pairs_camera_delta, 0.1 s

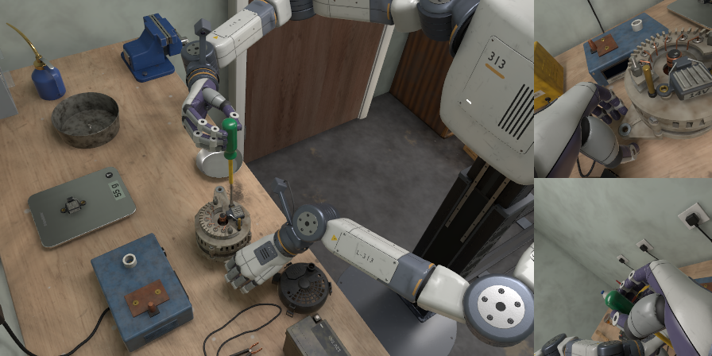R -66 -85 785, 73 57 -38, -68 49 -54, 19, tips 16 33 123, 21 67 126, 5 66 124, -13 65 123, -28 64 109. L -44 189 962, -20 42 88, 86 -36 37, 44, tips 15 -17 124, 21 -76 125, 4 -76 125, -12 -76 122, -28 -79 109. Base. Camera 914, 6 -64 -77

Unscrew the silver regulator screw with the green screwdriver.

R: position x=+1 y=+1 z=+0 rotation rx=+0.8 ry=-8.7 rz=-10.4 grip=-15 thumb thumb_x=+0 thumb_y=+24 thumb_z=-10 index index_x=+0 index_y=-16 index_z=-5 middle middle_x=+0 middle_y=-9 middle_z=-3 ring ring_x=+0 ring_y=-3 ring_z=-1 | L: position x=+0 y=+0 z=+0 rotation rx=+0.1 ry=+0.0 rz=+0.0 grip=-1 thumb thumb_x=+0 thumb_y=+0 thumb_z=+0 middle middle_x=+0 middle_y=-1 middle_z=+0 ring ring_x=+0 ring_y=+0 ring_z=+0 little little_x=+0 little_y=+0 little_z=+0 | base forward=+0 left=+0 turn_left=+0.0
